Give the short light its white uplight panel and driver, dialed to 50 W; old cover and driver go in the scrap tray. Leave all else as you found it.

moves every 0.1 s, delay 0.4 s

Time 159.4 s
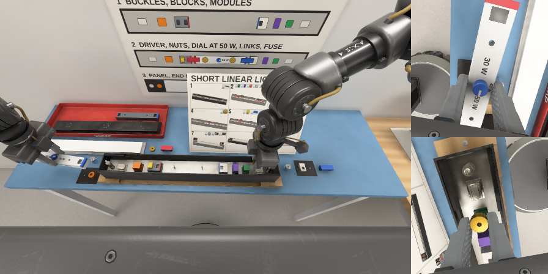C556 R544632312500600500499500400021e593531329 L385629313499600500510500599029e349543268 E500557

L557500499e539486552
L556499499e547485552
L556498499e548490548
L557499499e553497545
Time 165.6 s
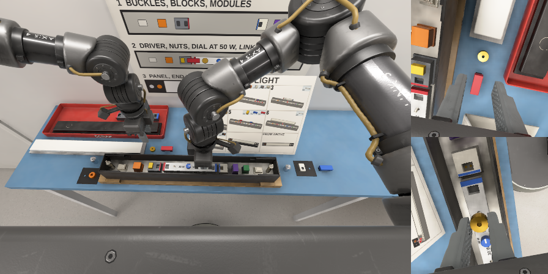C556 R500635313500600500499500400021e551535331 L450633338500600500502500600032e399535323 E500557

L500504499e499504500
hold
L500500500
hold
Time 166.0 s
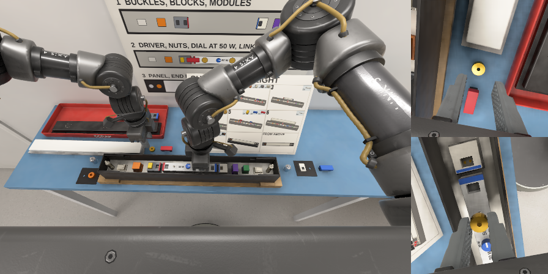C557 R499639313500600500499500400021e548537331 L448644338500600500502500600032e398543323 E500557

hold
R501501500
R500503500
R500505500
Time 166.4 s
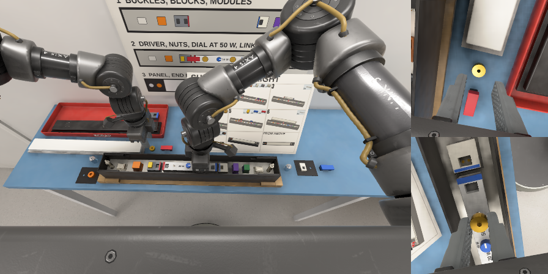C557 R499638313500600501499501400021e549537331 L448643338500600500502500600032e398543324 E500557

R500505500
R500505500
R500505500
hold
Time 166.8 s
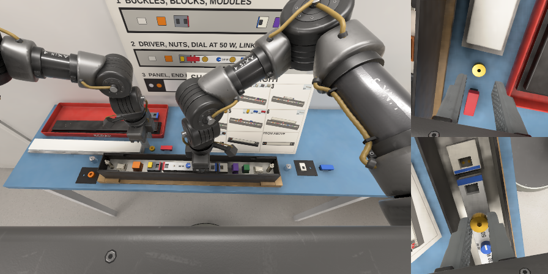C556 R499639313500600500499500400021e549538331 L448643338500600500502500600032e398543324 E500557

R500501500
hold
hold
R500501500499517500500
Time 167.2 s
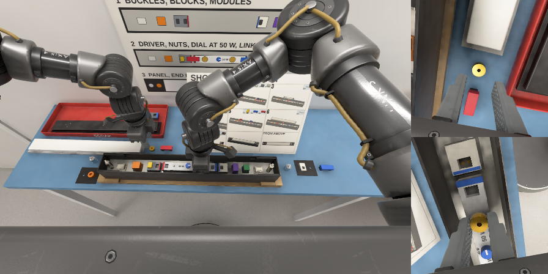C556 R499641313500600501499501400021e548540331 L448643338500600500502500600032e398543324 E500557

R500501500499533500500
R500501500500539500500
R500501500500540500500e502505501
R500501500500540500500
R500501500500538500500
R500501500500524500500
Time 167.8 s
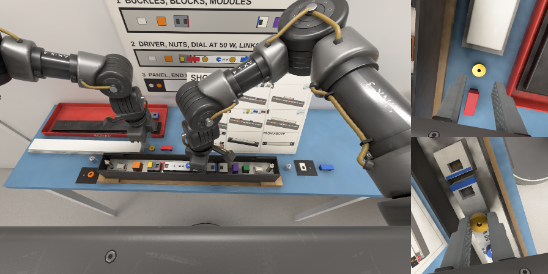C556 R500641313500600500476500403021e549541331 L448643338500600500502500600032e398543324 E500557

R500501500500509500500
hold
hold
R500501500500498500515
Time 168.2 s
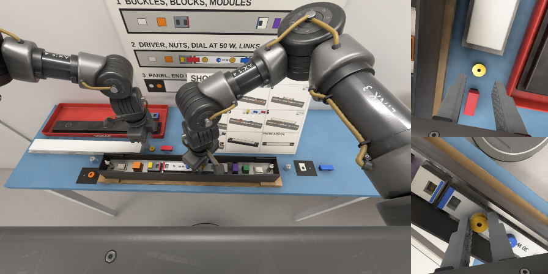C556 R500642313500600500428500431021e550545332 L448644338500600500502500600032e398544324 E500557

R500501500500492500507
R500501500500474500500
R500501500500456500500e497493499
R500499500500446500500
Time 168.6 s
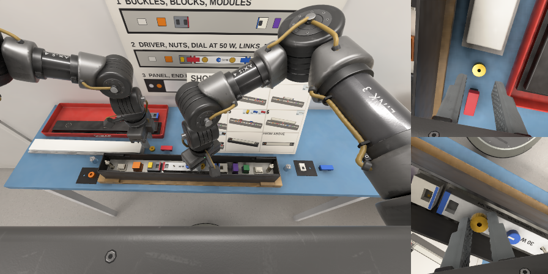C556 R500642313500600500423501437021e550545332 L448644338500600500502500600032e398544324 E500557

R500499499500445500500e494487498
R500499499500445500500
R500500499500446500500
R500500500500445500500
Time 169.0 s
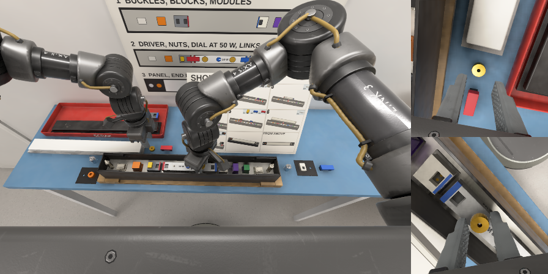C557 R499641313500600500457500410028e549543331 L448643338500600500502500600032e398543324 E500557

R500500501500445500500e496489498
R501500500500445500500
R500500500500445500500
R500499500500446500500
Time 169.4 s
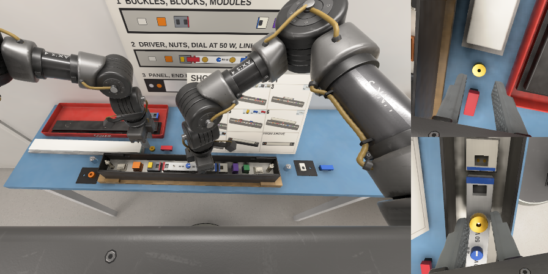C556 R499642313500600500535500406028e547539331 L448644338500600500502500600032e398543324 E500557

R500500500500446500500e499499500
R500500500500446500500
R500500500500445500500
R500500500500446500500e500501500
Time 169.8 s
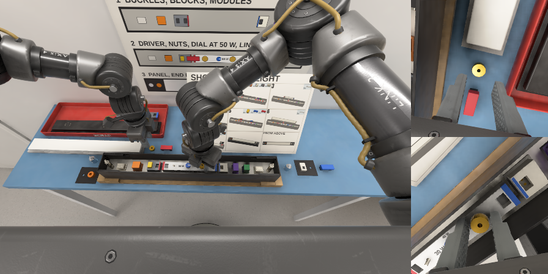C556 R500641313500600500595500469028e545534330 L448643338500600500502500600032e398543324 E500557

R500499500500446500500
R500500500500445500500
R501500500500445501500e501502500
R500500499500446501500
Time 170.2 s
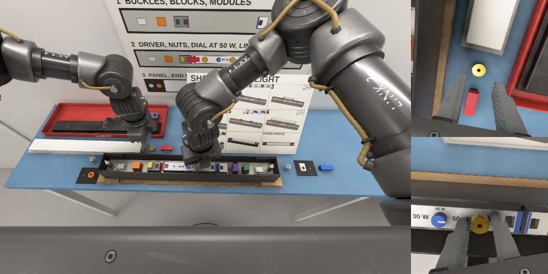C557 R499642313500600500593500537028e544534329 L448644338500600500502500600032e398543324 E500557

R500500500500446500500
R500500500500445500500e502503501
R500500499500445500500
R501500500500446500500
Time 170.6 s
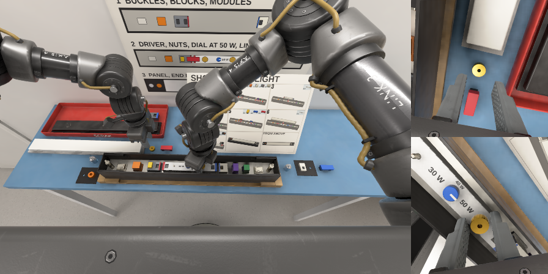C556 R500642313500600500539500592028e544533330 L449643338500600500502500600032e398543324 E500557

R501499501500446500500e500502500
R500500500500446500500
R500500500500446500500
R500500500500446500500
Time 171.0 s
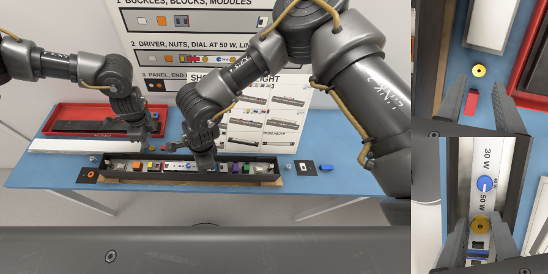C557 R500641313500600500461500592028e545534330 L448643338500600500502500600032e398543324 E500557

R500500499500450500484
R500500499500470500500
R500499500500495500500
R500500500500524500500
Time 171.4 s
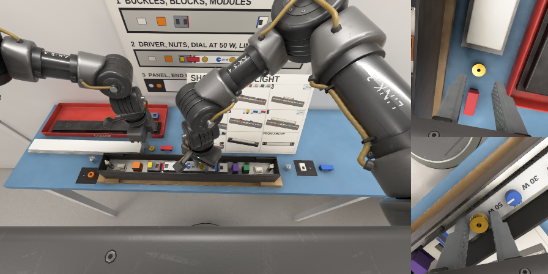C557 R500642313500600500407500538028e544533329 L448643338500600500502500600032e398543324 E500557

R500500500500544500500
R500500500500553500500
R500500500500555500500
R500500500500555500500
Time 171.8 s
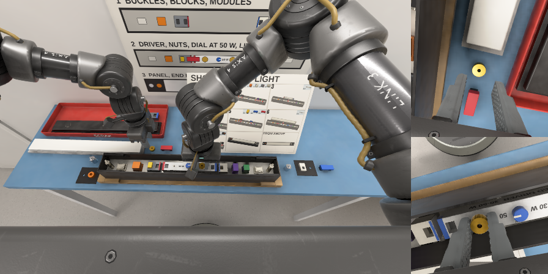C556 R500642313500600500400500509021e543531329 L448643338500600500502500600032e398543324 E500557

R500500500500556500500
R500500500500555500500
R500500500500554500500e505506502
R500500500500555500500
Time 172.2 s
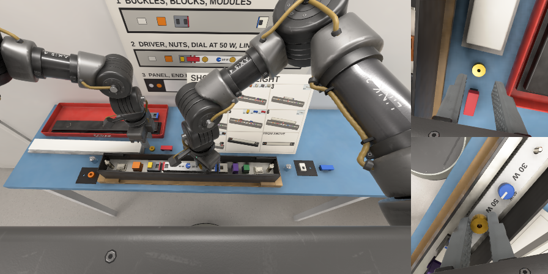C556 R500642313500600500442500581021e546537330 L448643338500600500502500600032e398543324 E500557

R500500500500555500500
R500499500500555500500
R500499500500554500500
R500499500500555500500
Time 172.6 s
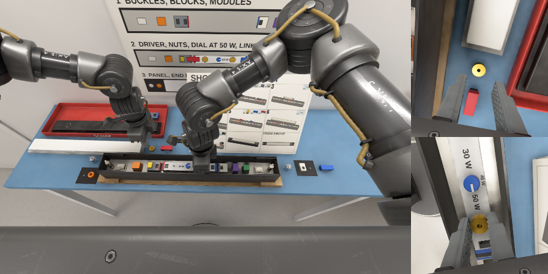C557 R499642313500600500507500600021e548540331 L448643338500600500502500600032e398543324 E500557

R500499500500555500500
R500499500500554500500e503507501
R500499499500555500500e499498500 Le500499500
R500499499500555500500e498493500
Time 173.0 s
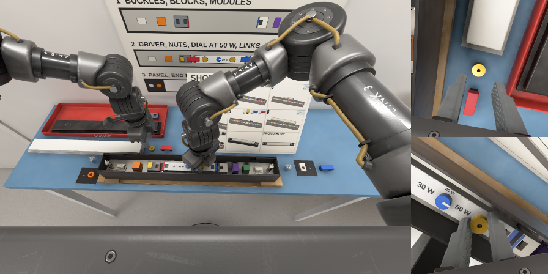C557 R499642313500600500576500564021e550544331 L448643338500600500502500600032e398543323 E500557

R500499499500555500500
R500499499500555500500
R500499499500555500500e499497500
R500499500500554500500
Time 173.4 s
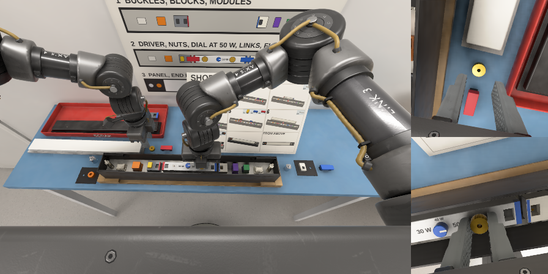C557 R499642313500600500600500490021e551547332 L448643338500600500502500600032e398543324 E500557

R499499500500554500500e500501501
R499499500500555500500e499498500
R499499500500555500500e497493500
R499499500500555500500
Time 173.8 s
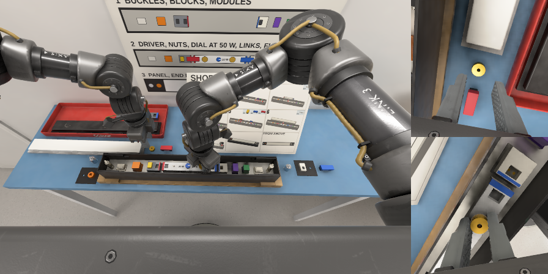C557 R499642313500600500562500422021e551547332 L448643338500600500502500600032e398543323 E500557

R499499500500556500500
R499499500500555500500e503509501
R499499500500552501500e502501500
R499499500500532501500
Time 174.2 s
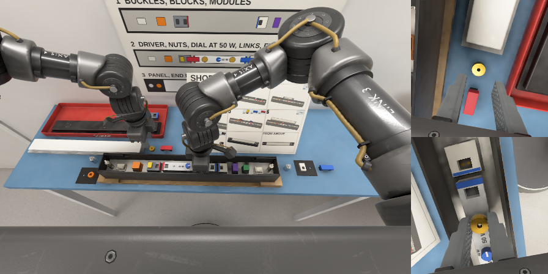C556 R499642313500600500488500401021e550546332 L448643338500600500502500600032e398543324 E500557

R500499500500513500500
R500499500
hold
hold
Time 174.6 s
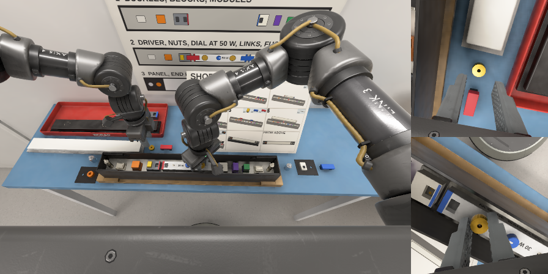C556 R500642313500600500422500437021e551548332 L448643338500600500502500600032e398543324 E500557

R500499500500497500514
R500498500500491500507
R500498500500474500500
R500500500500457500500e497490500
R500500500500449500500
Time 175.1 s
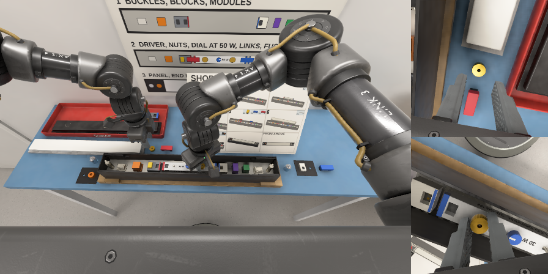C557 R500642313500600500421500439021e551549332 L448644338500600500502500600032e398543324 E500557

R500499500500446500500
R500499500500446500500
R501500499500447500500e496488499
R500500499500447500500
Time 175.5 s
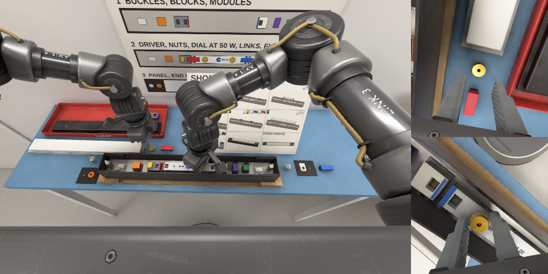C556 R500641313500600500446500416028e551546332 L448643338500600500502500600032e398543324 E500557

R500500500500447500500
R500500500500447500500
R500500500500446500500e495489498
R500500500500447500500
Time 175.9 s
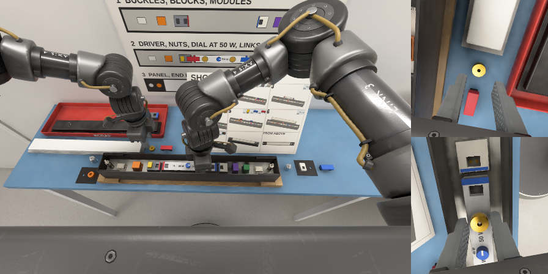C557 R499641313500600500521500402028e549542331 L448643338500600500502500600032e398543324 E500557

R500500500500446500500
R500499500500447500500e496489498
R501500500500447500500
R500500500500446500500e500498500
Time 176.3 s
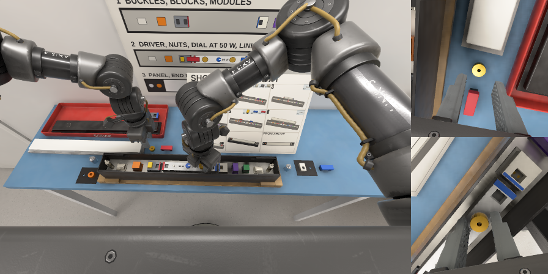C557 R499641313500600500584500445028e547538331 L448643338500600500502500600032e398543324 E500557

R500500500500446501500
R500500500500446501500
R501499500500447500500e500499500
R500499499500447500500e502503501
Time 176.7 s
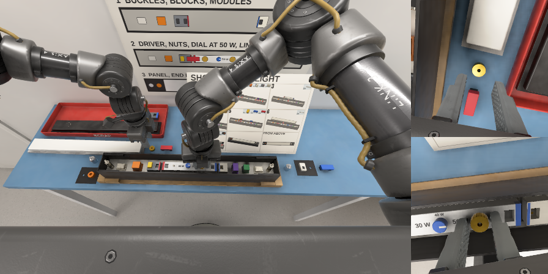C556 R500641313500600500598500519028e545534330 L448643338500600500502500600032e398543324 E500557

R500500500500446500500
R500500500500447500500e500500500
R500500500500446500500e502502501
R500500500500446500500
